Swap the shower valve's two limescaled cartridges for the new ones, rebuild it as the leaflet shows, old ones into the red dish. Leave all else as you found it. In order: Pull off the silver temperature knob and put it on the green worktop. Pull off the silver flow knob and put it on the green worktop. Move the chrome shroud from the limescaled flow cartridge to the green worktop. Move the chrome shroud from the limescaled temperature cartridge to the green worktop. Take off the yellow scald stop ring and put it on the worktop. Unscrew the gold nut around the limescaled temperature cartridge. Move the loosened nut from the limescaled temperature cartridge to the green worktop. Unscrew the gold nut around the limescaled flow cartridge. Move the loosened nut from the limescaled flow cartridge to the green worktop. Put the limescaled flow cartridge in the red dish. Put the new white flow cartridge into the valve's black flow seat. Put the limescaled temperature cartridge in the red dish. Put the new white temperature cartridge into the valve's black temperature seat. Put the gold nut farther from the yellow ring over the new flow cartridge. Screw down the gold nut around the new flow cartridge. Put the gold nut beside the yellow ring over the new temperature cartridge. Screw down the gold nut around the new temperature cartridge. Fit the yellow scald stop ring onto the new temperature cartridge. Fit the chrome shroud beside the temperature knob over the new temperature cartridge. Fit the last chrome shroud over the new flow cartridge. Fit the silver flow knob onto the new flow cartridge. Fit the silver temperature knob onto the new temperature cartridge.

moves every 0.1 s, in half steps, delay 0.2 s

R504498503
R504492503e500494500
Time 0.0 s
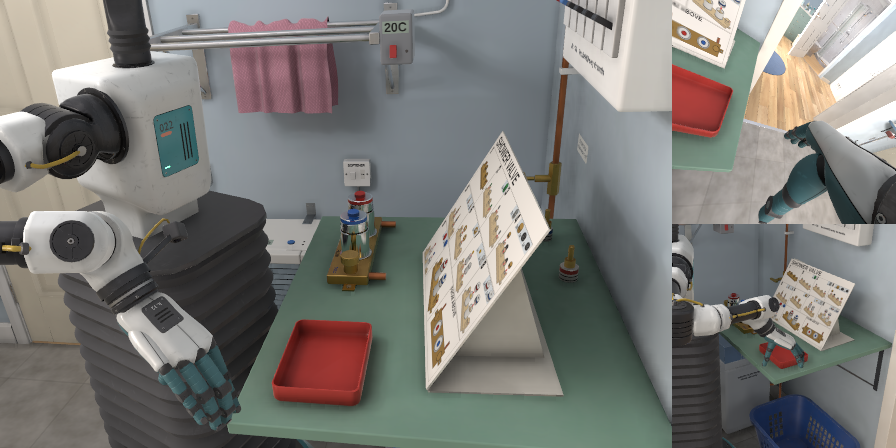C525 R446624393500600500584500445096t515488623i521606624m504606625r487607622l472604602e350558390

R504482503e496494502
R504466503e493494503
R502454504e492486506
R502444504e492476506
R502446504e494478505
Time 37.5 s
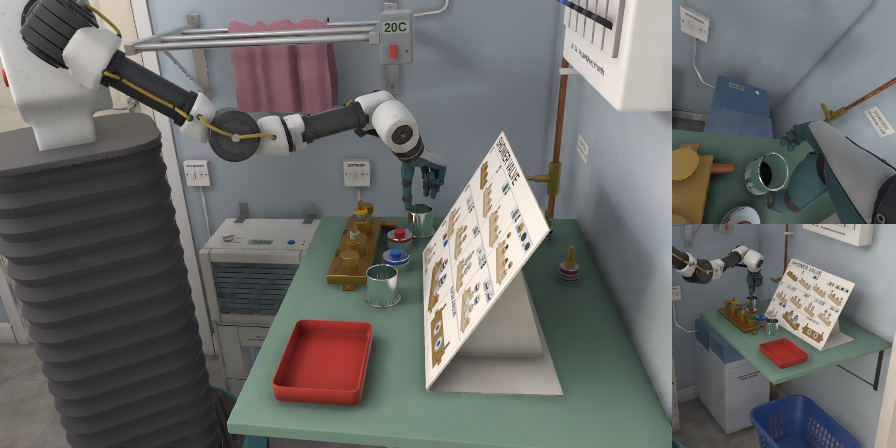C525 R537627547500600500566500575069t515504624i524588625m506588626r490540561l478540555e444576518

R437458484500496500500r500500502
R420466481501488502500r500500502l500500502
R406476477501470502500r500500502l500500502
R401486475501454502500r500500502
R404496476500454500500
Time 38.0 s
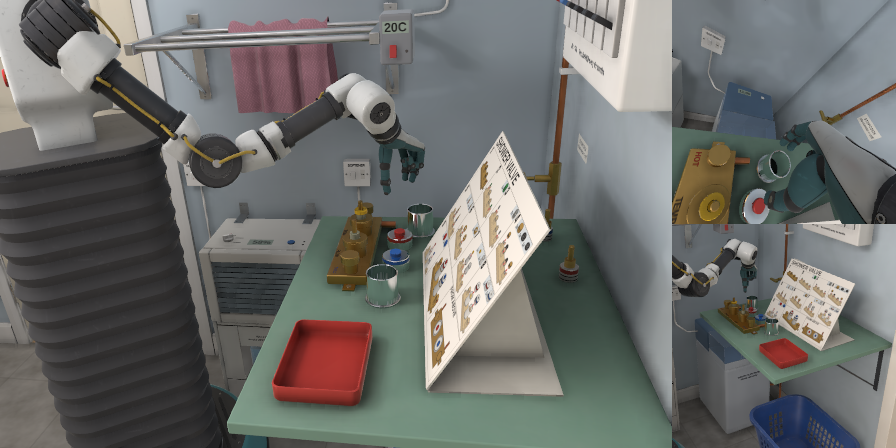C525 R523616544500600500561500579069t515505624i524588625m506589626r490540564l478540558e435586510

R417504480501464502500r500500501
R446520489499480503500
R474530497
R492526502501498502500
hold
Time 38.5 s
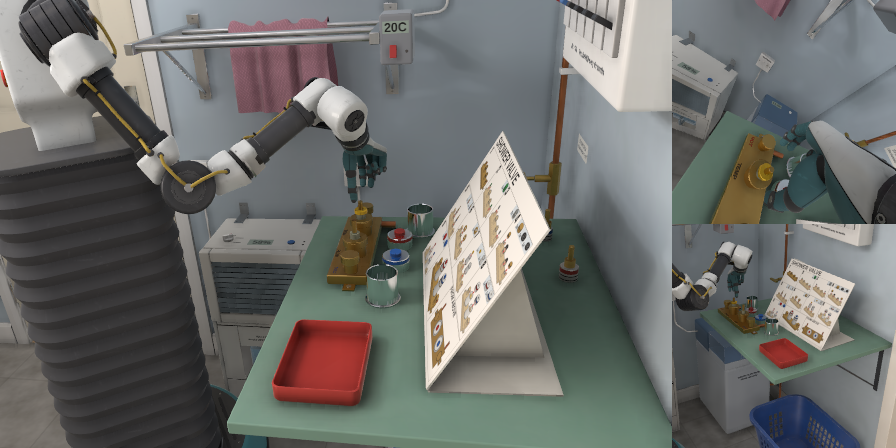C525 R504618539501600500536500593069t515505624i524588625m506589626r490540566l478539559e425593497

hold
hold
hold
R497514499t500505500i500495500m500495500
R499532498
R497538499t500505500i500495500m500495500
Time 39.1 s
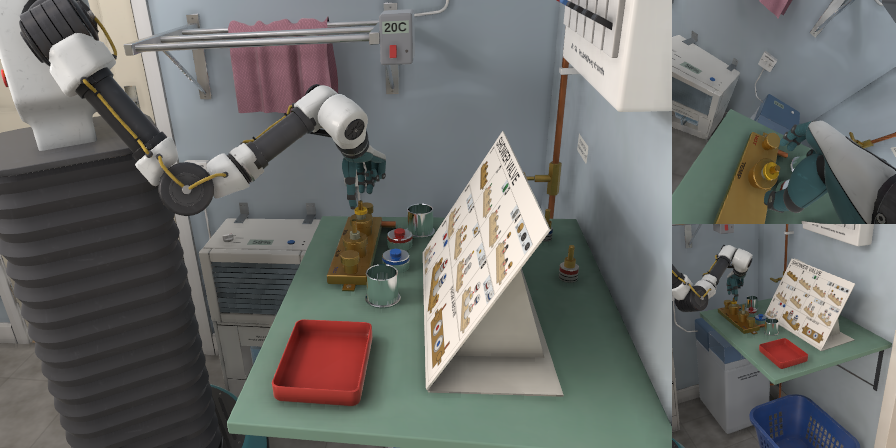C525 R503621539500600500536500593069t515505624i524588625m506589626r490540566l478539559e424594496

R498528501t500505500i500495500m500495500
R498516501t500505500i500495500m500495500
Rt500504500i500495500m500495500
Rt500504500i500495500m500495500
R496496502500498500500t500504500i500495500m500495500
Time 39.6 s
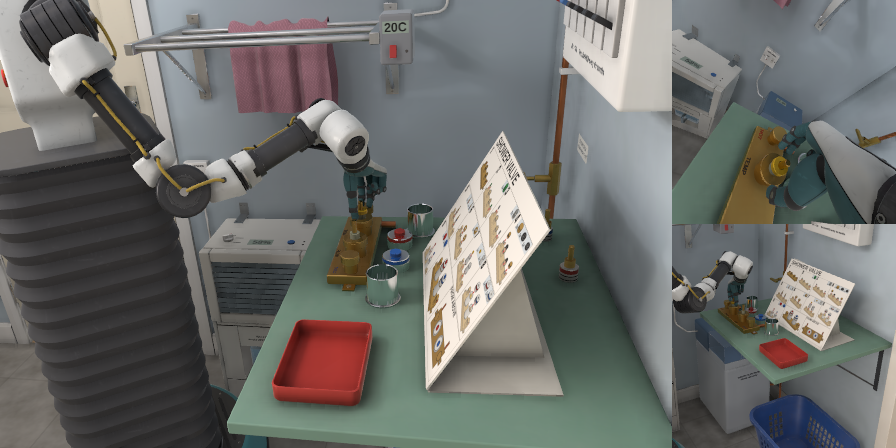C525 R504628539500600500536500593053t515512624i524580625m506581626r490540566l478539559e422595497

Rt500504500i500495500m500494500
Rt500504500i500495500m500494500
Rt500504500i500495500m500494500
Rt500504500i500495500m500494500
Rt500504500i500495500m500494500
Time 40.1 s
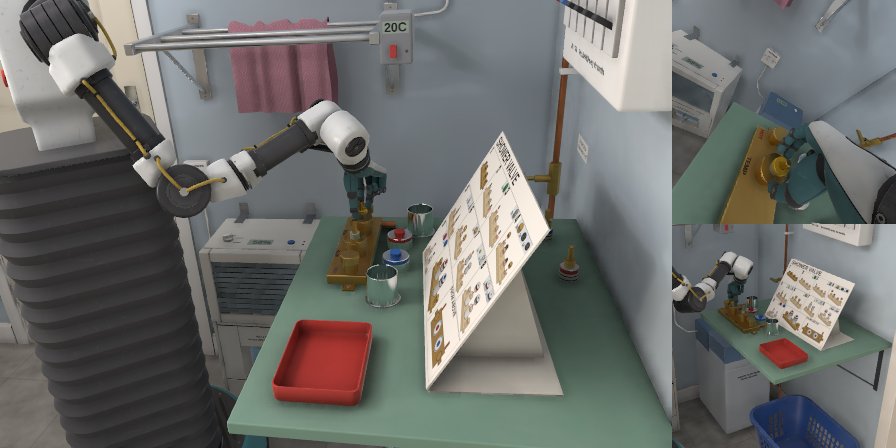C525 R504629539500600500535500594039t515518624i524572625m506572626r490540566l478539559e422595497

Rt500504500i500495500m500494500
Rt500504500i500495500m500494500
Rt500505500i500495500m500497500
Rt500505500i500494500m500500499
Rt500502500i499499500
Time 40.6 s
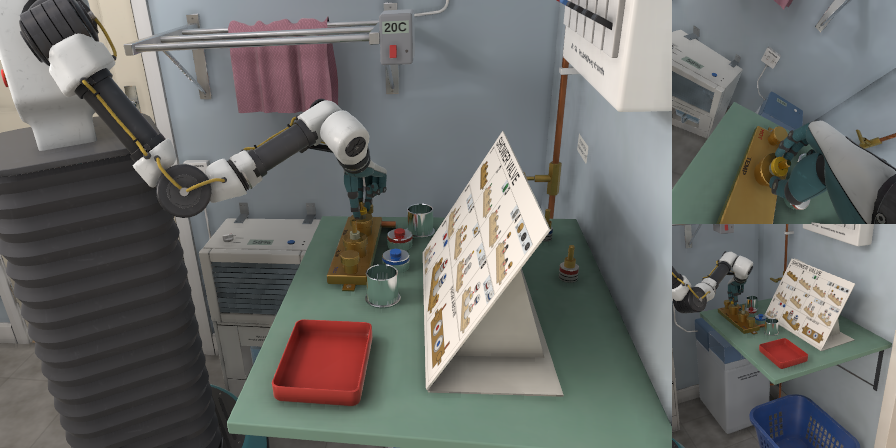C525 R504628539500600500535500594025t515524624i524564626m506564626r490540566l478539559e422595497

Rt500505499i499497499m500495498
Rt501509498i499495498m500492498r500500497l501500498
Rt501509498i499494498
R498496501t501510498i499494498r500500497l501500497
R498488501499502498500t501511497i499494498m499492497r500500497
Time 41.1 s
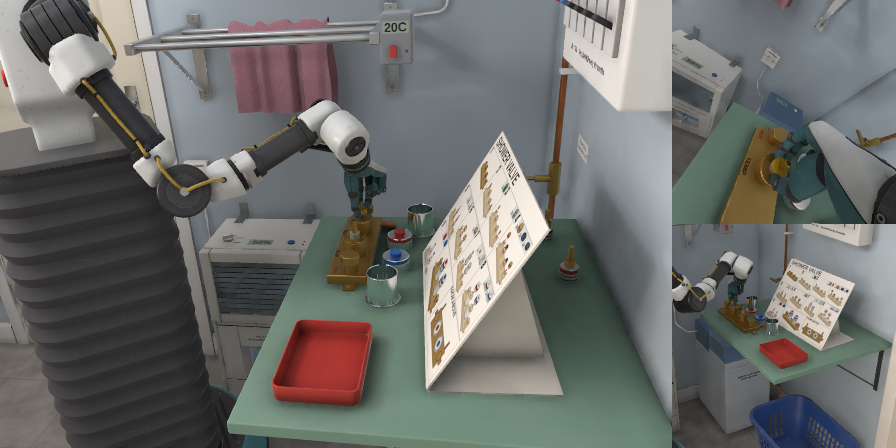C525 R504628539500600500535500594021t515527624i524562626m506563625r490540565l479539559e422595497

R497478499t501510497i499495498m499493497l500500498
R496458500t501509498m500494498r500500497l500500498
R496442500m500494498l500500498
R484438503t501510498m500493498r500501497l500501498
R468448507t501509498i499495499m500494498l500501498
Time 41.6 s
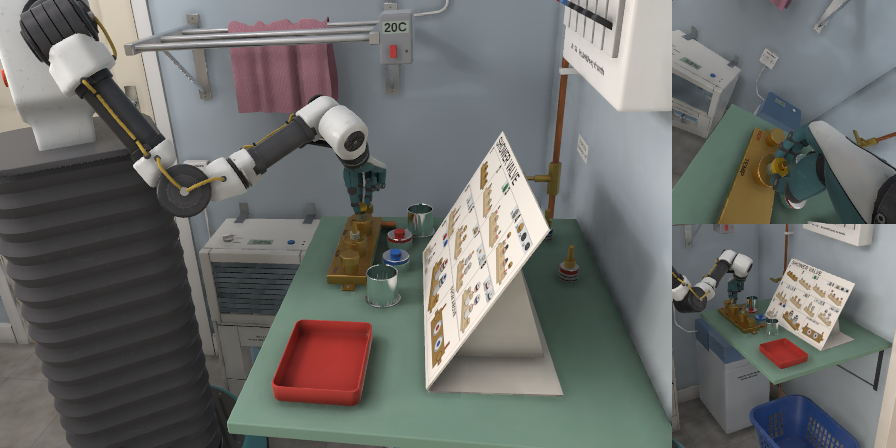C525 R504626539500600500536500593020t515527624i524562625m506562626r490540561l479540555e422594496

R442472513
R424500517i499496499r500501498l500501498
R424532517t500511498
R441554515t500512497i499495499m499494498
R461576510t500511498r499501499
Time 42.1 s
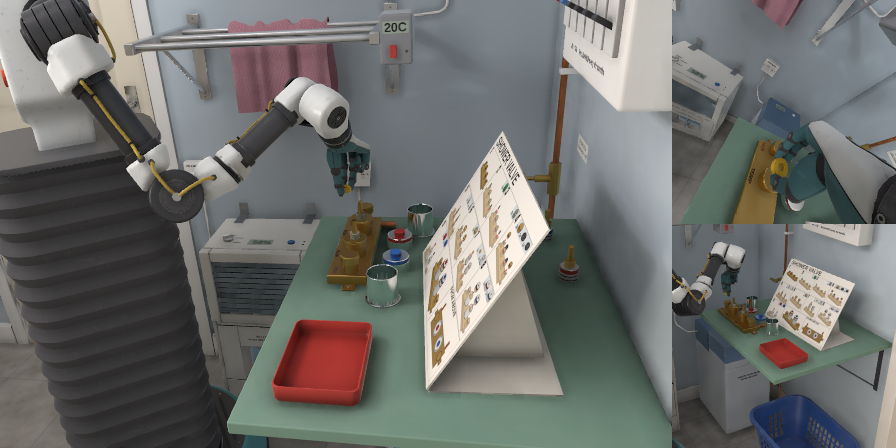C525 R494616541501600500536500593020t516526624i524562625m507562626r490541557l478541552e417597495

R475590508t500510498i499496499
R487596504r500502499
R495590503t501510497
R498566501500500500500t501511496i500495498r500501500
R498538501t501513496m500493497
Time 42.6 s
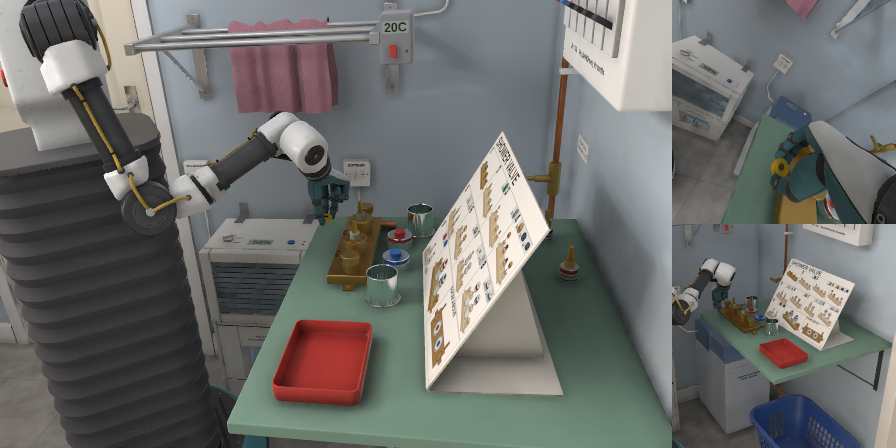C525 R484636543500600500536500593020t515527625i523562626m506562626r490542556l478542551e404603497

R498514501t501514496i499494498
Rt500509498i499496499m500495498
hold
Rt500511498m500494498
Rt500510498
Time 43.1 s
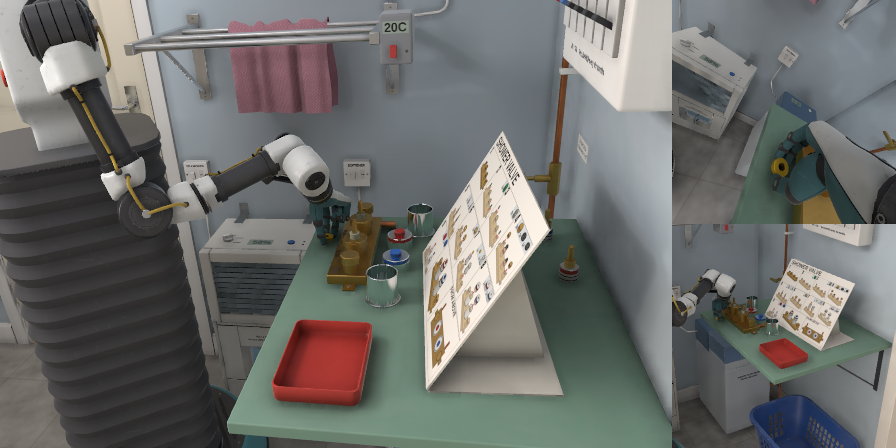C525 R484646543500600500536500593020t515527624i524561625m506562626r490543556l478541551e402603498

Rt500505499i500498499m500497499
Rt500500499i500501500m499500500
Rt500498500i500502500m500502500
R498498501500498500500t500496500i500504500m500505500
R499484503t500490500i500513500m500514500r500499502l500499501
